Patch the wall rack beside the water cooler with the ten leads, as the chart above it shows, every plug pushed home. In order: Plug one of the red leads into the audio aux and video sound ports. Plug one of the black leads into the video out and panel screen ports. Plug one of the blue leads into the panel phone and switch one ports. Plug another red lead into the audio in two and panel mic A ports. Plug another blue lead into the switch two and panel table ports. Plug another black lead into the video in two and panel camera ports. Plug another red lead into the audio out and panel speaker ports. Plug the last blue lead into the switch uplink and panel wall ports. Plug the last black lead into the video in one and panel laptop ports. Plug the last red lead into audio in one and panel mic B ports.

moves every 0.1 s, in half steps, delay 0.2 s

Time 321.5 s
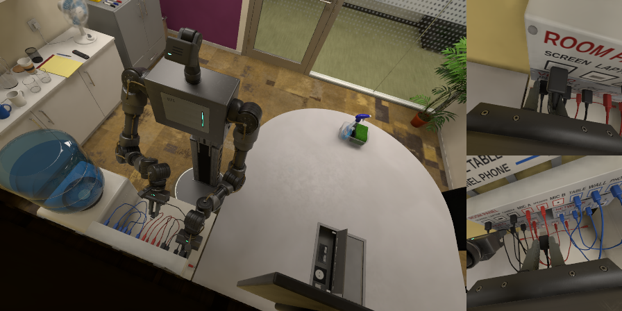C558 R433758325485577438406508532019e389753402 L470787286479580443406500534019e527764375

R501498502 L501500504
hold
hold
hold
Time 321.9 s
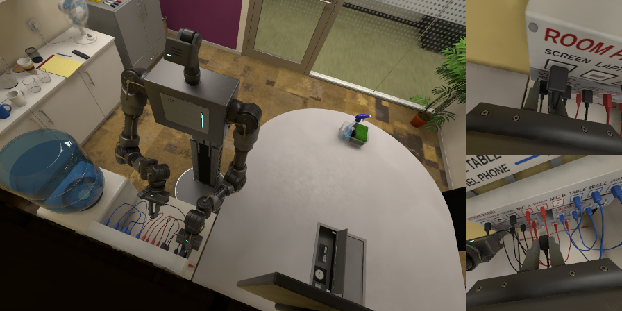C558 R433758325485578439406508533019e389753402 L470787286479579442406500534019e528764376

L501500504502500499510
hold
hold
L501500504
hold
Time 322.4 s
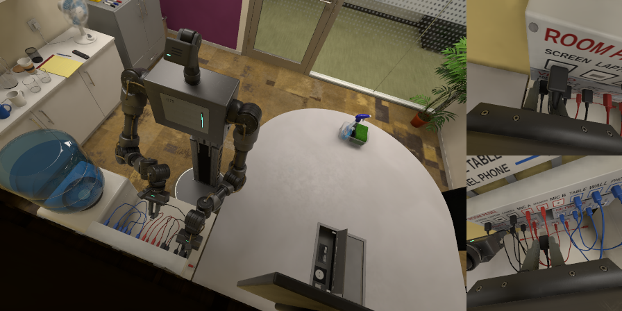C558 R433758325485578439406508533019e389753402 L470788286479579442406500535027e528764376

hold
L503496509
L509490526
L515480543
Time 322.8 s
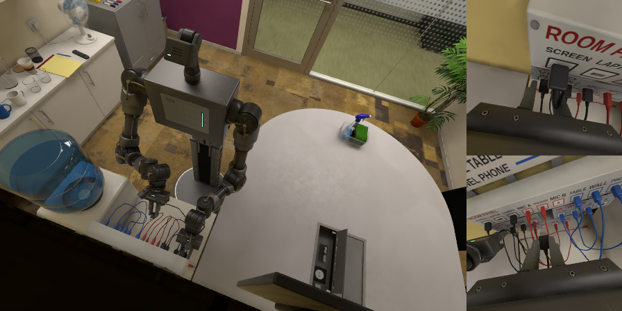C558 R433758325485578439406508533019e389753402 L470787286479579443406500534029e528764376

L519470555
L521458558
L521444558
L519430555501500502500
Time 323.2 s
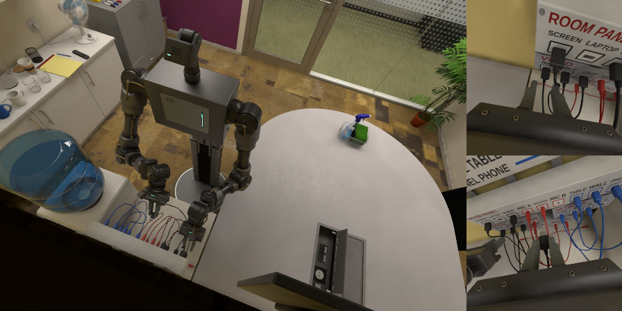C558 R433758325485578439406508533019e389753402 L474783296479579443406500534029e535765378

L519418553502500506500
R511500496500498500500 L520422557504500511500e526490491
R532500489503496497500 L522438567508498516500e518502515
R558500477505494496500 L524472574514492521500
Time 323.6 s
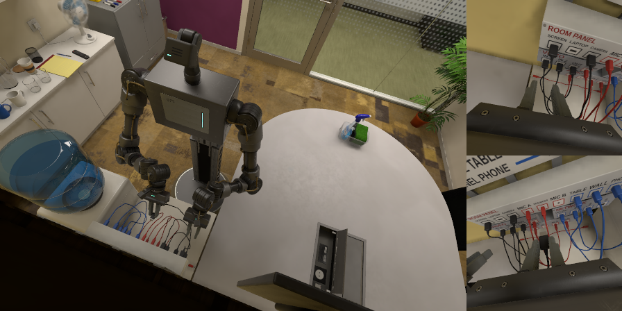C558 R433758325485578439406508532019e389753402 L478768307477579443406497534029e548761372

R578500470507492495500 L529508575519486523500
R590502460507492495500 L531536576521482522500
R591506453507492495500 L532554578522480520500
R576514445504496499500 L533566569519480510500
